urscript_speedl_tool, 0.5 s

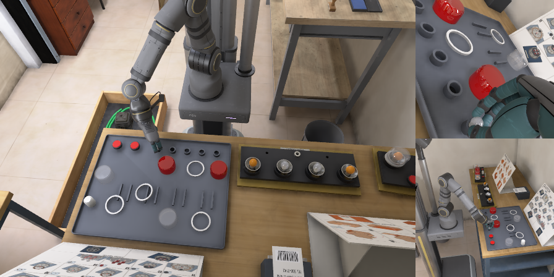R -199 824 516, 0 100 0, 33 0 -94, 7, tips 13 30 104, 20 50 105, 5 49 105. Base. Camera 1735, -2 83 55, 100 3 0

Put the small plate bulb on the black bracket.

speedl(in_tool([0.003, 0.004, -0.075, 0.00, 0.00, 0.00]), a=5)
rq_move(255)
set_thumb([0.000, 0.000, 0.000])
set_index([0.000, 0.000, 0.000])
set_middle([0.000, 0.000, 0.000])
set_base([0.000, 0.000, 0.000])
